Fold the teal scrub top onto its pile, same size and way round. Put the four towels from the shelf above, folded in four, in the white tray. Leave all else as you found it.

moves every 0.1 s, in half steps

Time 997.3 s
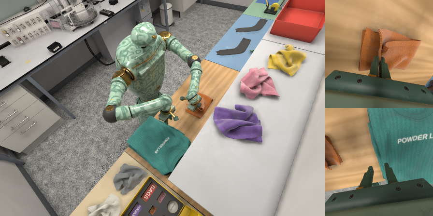C556 R480734379500600500438500421032e411670360 L530755415519595525557469576005e530695473

L487528482505500494500
L492516489
L496504498502502499500
hold
hold
L500500500
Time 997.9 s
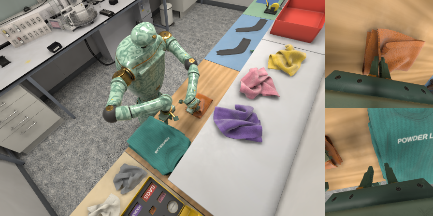C556 R480734379500600500438500421032e411670360 L529758413521594527557466575005e525698470

hold
hold
L498498501500500500527
L499500498
L498500497
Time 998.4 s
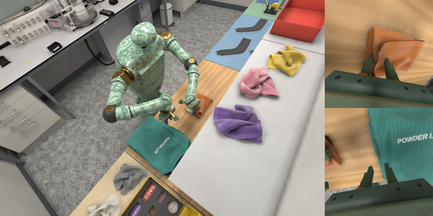C556 R480734379500600500438500421032e411670360 L529758413521594527557466575032e524698469

L494502495
L491502492497500502500
L488502487492500506500
L486500481489500508500
L483500478483500510500
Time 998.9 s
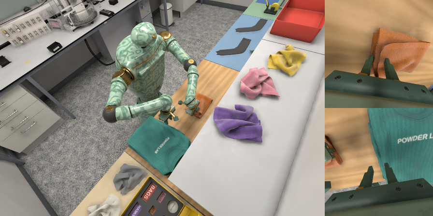C556 R480734379500600500438500421032e411670360 L526759410517596523558471576032e523698469

L478500474481500514500
L476498471476498518500
L476494471474498519500
L484474485478500517500
L494452502482500513500
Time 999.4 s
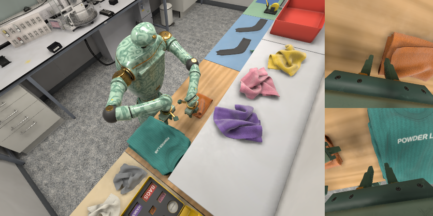C556 R480734379501600500438500421032e411670360 L521757403503600504560496580032e528700473

L498438514487500510500
L502438523490500507500
L514448539494498505500
L529460558495496504500
L543472578497496500500
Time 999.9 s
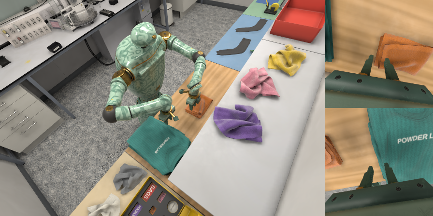C556 R480734379501600500438501421032e410670360 L524742411497600494559507581032e541695485

L550478587500496497500
L553482591503494498500
L551484592503494498500
L552484593502494496500
L552482593
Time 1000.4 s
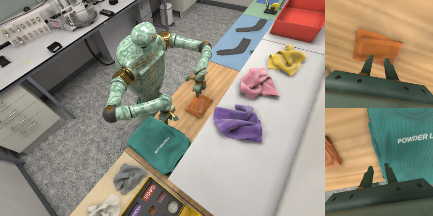C556 R480734379501600500438501421032e410670360 L536738432500600493556506583032e554692508

L554482592503494498500
L554482592503494498500
L554482592502494496500
L552482593502494496500
L552482593503494498500
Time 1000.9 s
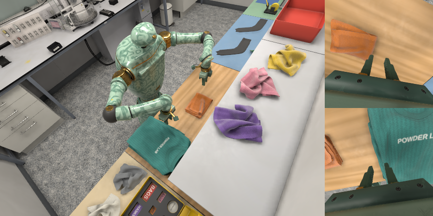C556 R480734379501600500438501421032e410670360 L549733456503600494552504586032e559689533

L554484592502494499500
L554484592500494497500
L552482593502494496500
L551482592502494496500
L548484584
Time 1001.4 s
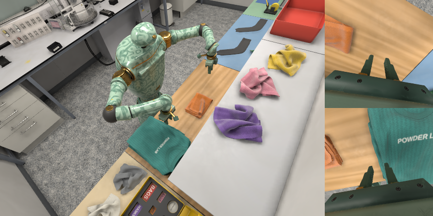C556 R480734379501600500438501421032e410670360 L565728482506600494546503589032e556687557

L531490554502498499500
L511496522
hold
hold
R529502526498500501516 L492496506500490500500
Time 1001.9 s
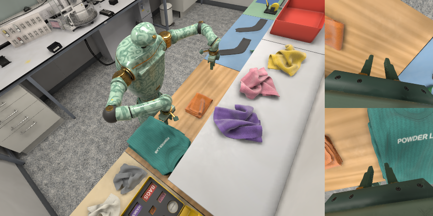C556 R480734379500600500438500421032e411670360 L569727489507600494546502589032e554686562

R560506550 L486492515501480502500
R575510561498500501500 L484492519500474503500
R574510559498500501500 L483490518500474503500
R571508559498500501500 L480490517500476503500
R573508561498500501500 L482490519500476503500
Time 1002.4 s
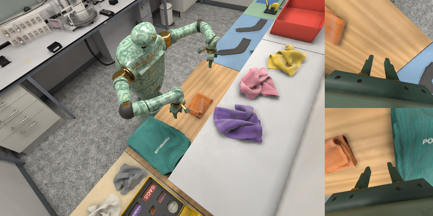C556 R498736393499600499439498421048e434670364 L565725493506600496526503597032e552684566

R574510562498500501500 L482492519500476503500
R573510561497500500500 L482492519501476502500
R571508559497500500500 L483490518500476500500
R571508559 L483490518498476501500
R573510561498500501500 L482490519500476503500
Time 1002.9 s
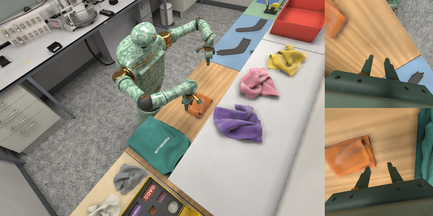C556 R517739409497600497439496421048e457672376 L560723498505600496504503600032e550682571

R570514560 L479490518500474503500
R563520561497500500500 L475490516500472503500
R555526561496500501500 L472488516501468504500
R551530562496500501500 L469488516502466503500
R552532563496500501500 L468488517502466503500
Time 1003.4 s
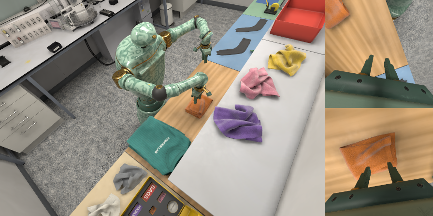C556 R534745425495600494439492421048e474676395 L554720503503600498477502597032e547680574

R551534562496500501500 L468488517501466504500
R551532562496500501500 L468488517501466504500
R551532562496500501500 L469488516502466503500
R550530557 L471488514502470503500
R532518536497500500500 L480492510501480502500
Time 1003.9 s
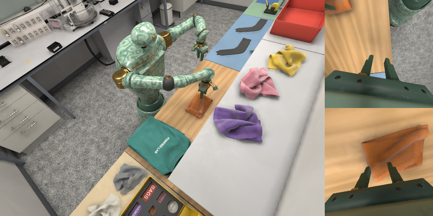C556 R546753440493599491439488422048e485685421 L546717506501600500450500587032e545678577

R511506512
R502500499
hold
R500500500
R500508500
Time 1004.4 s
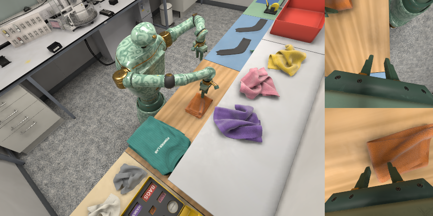C556 R549755443493599490439488422048e486687425 L545717507500600501445500584032e545678578

R499516498
R499520498
R500520500
R498522501
R498522501e500524503
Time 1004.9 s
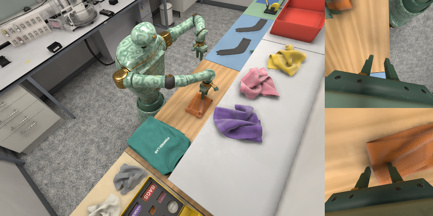C556 R549760443493599490439488422048e486690426 L545717507500600501445500584032e545678578

R500520500e497532502
R500518500e497532502
R500512500
hold
hold
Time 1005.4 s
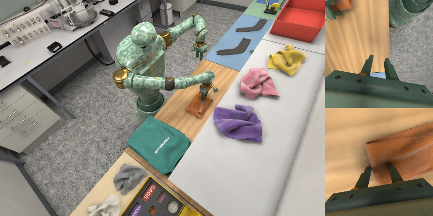C556 R549763443493599490439487422048e485695427 L545717507500600500445500584032e545678578

R500506500502498499482
hold
R498504501
R500506503503500500497
hold
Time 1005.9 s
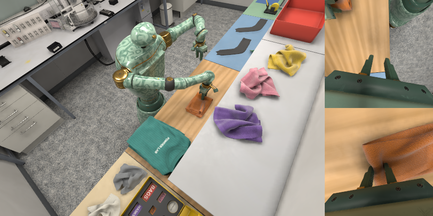C556 R549763442493599490439487422030e485695426 L545717507500600501445500584032e545678577

hold
hold
hold
R500500500500500500500
hold
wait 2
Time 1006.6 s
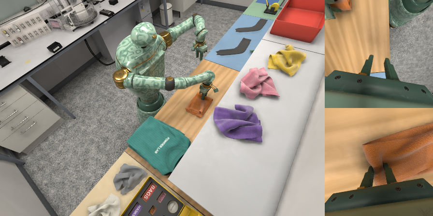C556 R549763442492599490439487422029e485695427 L545717507500600501445500584032e545678578

hold
R501500502502500499471
hold
hold
R500500500500500500500
hold
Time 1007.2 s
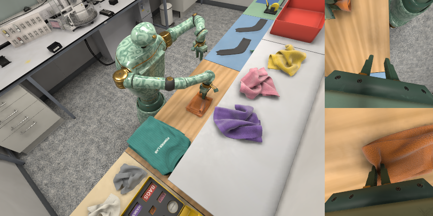C556 R549762442492599490439487422011e485695426 L545717507500600500445500584032e545678578

hold
R498502501
hold
hold
R495482494503500498500
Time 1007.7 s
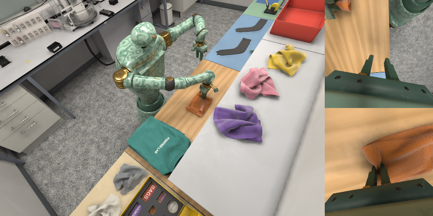C556 R549762442492599490439487422011e485695426 L545717507500600500445500584032e545678577

R490462487505500496500
R486452485506500495500
R486452485506500495500
R485448484506500498500
R482446479504500499500
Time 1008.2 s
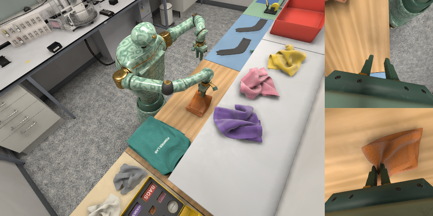C556 R546749438496600495439494421011e483688412 L545717507500600500445500584032e545678578

R478444477503500498500
R478444477503498498500
R479444476504498499500
R479444476504500499500
R478444474505500496500
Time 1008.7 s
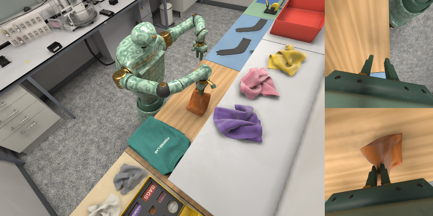C556 R540735432499600498440498420011e478679400 L545717507500600500445500584032e545678578

R476444475
R475444474502496496500
R474446472499490496500
R468448467495482494500
R463448463491478492500
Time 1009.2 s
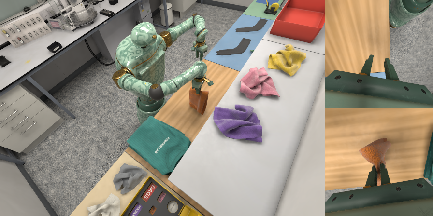C556 R533721424504600497447500415011e470670390 L545717507500600500445500584032e545678578

R460448463490476490500
R461448461488474491500e454468462
R461448461488474491500
R461452461488474491500
R461460461487472492500
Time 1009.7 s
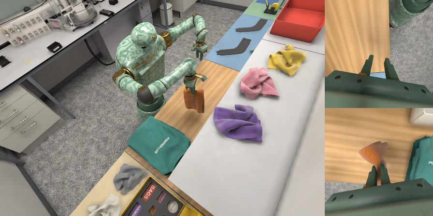C556 R523708414515598489468494406011e457661380 L545717507500600500445500584032e545678578

R463472460486472495500
R464484462484472499500
R466492461484472502500
R466494461484470502500
R466492461486470501500
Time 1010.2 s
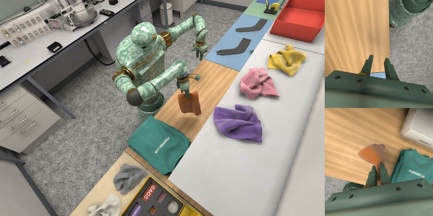C556 R513704403520596480493481402011e445656373 L545717507500600500445500584032e545678578

R464492462483472500500
R464492462483472500500
R467492462483470500500
R466494461484470502500
R466492461483470500500
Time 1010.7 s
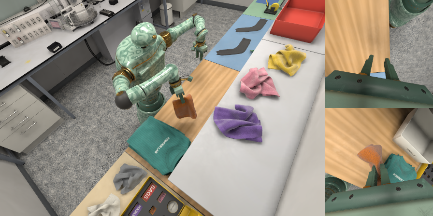C556 R504703393526593473518467407010e431654368 L545717507500600500445500584032e545678578

R467492462484472499500
R467492462484472499500
R467494462484472502500
R465492463484470502500
R467492462483470500500
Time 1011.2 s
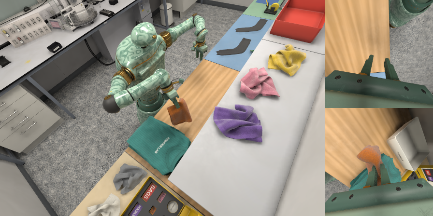C556 R496701383534588468541455421010e416655365 L545717507500600500445500584032e545678578

R467492462483470500500
R465492463483472500500
R465492463483472500500
R467492462484470499500
R467492462484470499500
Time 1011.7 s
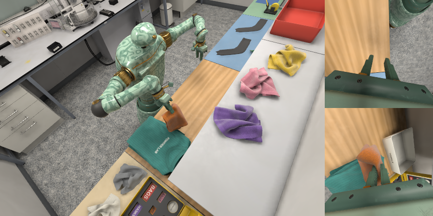C556 R487699373543583465559445442010e399660363 L545717507500600500445500584032e545678578

R469492466486472501500
R480496480488482501500
hold
hold
hold
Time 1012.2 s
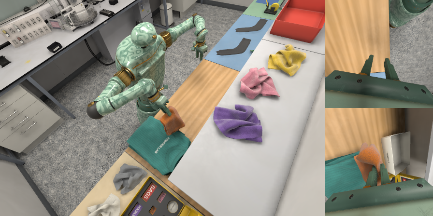C556 R483699369546581465565442452010e391664363 L545717507500600500445500584032e545678578

hold
hold
hold
B501498500
B506493500
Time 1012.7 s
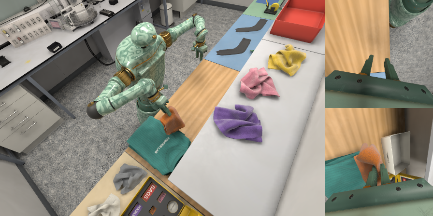C556 R483698369546581465565442451010e391664363 L545717507500600500445500584032e545678577

B512485500
B518477499
B521473499
B520474499
B517478500
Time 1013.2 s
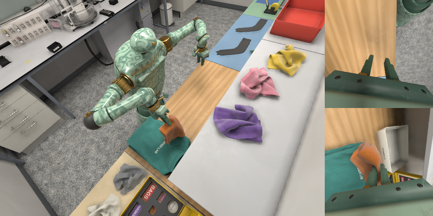C556 R483699352546581465565442451010e391664349 L545717490500600501446500584032e546678563

B512484500
B506492500
hold
B501499500
hold
